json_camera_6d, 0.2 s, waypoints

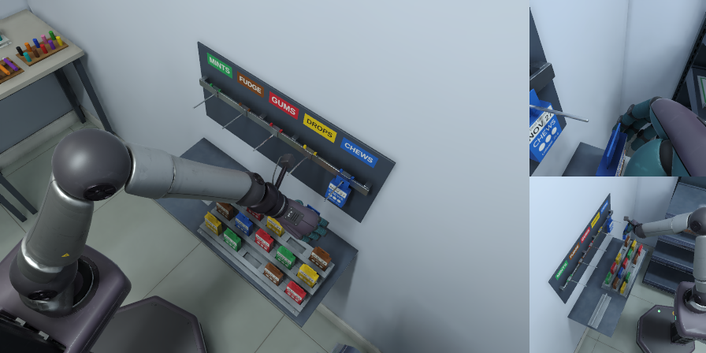R 122 104 944, 31 13 94, 77 55 -33, 54, tips 16 11 125, 21 79 125, 4 80 126, -12 74 121, -28 75 109. Base. Camera 1144, 4 -56 -83
{"arm": {"position": [0.122, 0.104, 0.944], "rotation": [0.562, -0.824, -0.073, 0.766, 0.552, -0.330], "gripper": 0.054, "thumb": [0.016, 0.011, 0.125], "index": [0.021, 0.079, 0.125], "middle": [0.004, 0.080, 0.126], "ring": [-0.012, 0.074, 0.121], "little": [-0.028, 0.075, 0.109]}, "base": [0.000, 0.000, 0.000]}

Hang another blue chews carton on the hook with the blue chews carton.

{"arm": {"position": [0.139, 0.087, 0.935], "rotation": [0.561, -0.824, -0.072, 0.767, 0.551, -0.329], "gripper": 0.038, "thumb": [0.016, 0.021, 0.124], "index": [0.020, 0.073, 0.125], "middle": [0.004, 0.077, 0.125], "ring": [-0.012, 0.074, 0.121], "little": [-0.028, 0.075, 0.109]}, "base": [0.000, 0.000, 0.000]}
